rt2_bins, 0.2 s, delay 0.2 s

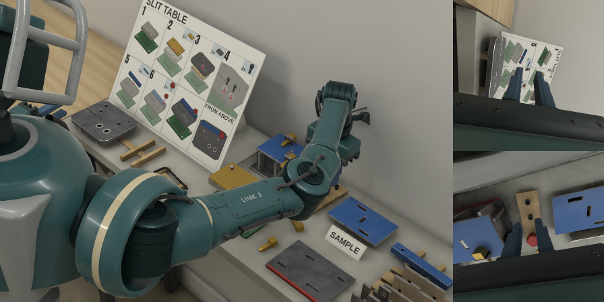R 627 -275 63, 0 1 -100, -28 -96 -1, 22. L 488 366 92, 99 -12 1, -1 1 100, 20. Base. Camera -498 -694 1070, 67 40 -62, 52 -86 0

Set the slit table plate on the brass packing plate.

0 128 127 126 128 128 128 203 128 126 126 129 130 128 208 128 128 128
